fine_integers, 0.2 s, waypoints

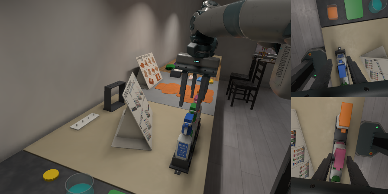R 439 30 233, 0 0 -100, -100 2 0, 45. L 439 357 312, 0 0 -100, 100 0 0, 45. Base. Camera 376 998 563, 31 -88 -36, -93 -36 9
43881,3006,23327,22022,-22374,12,4507,43933,35689,31157,22177,22189,-2,4508,0,0,0

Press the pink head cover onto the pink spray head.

43897,2921,24245,22016,-22374,41,4507,43966,35698,31123,22179,22191,-4,4508,-17,-8,1
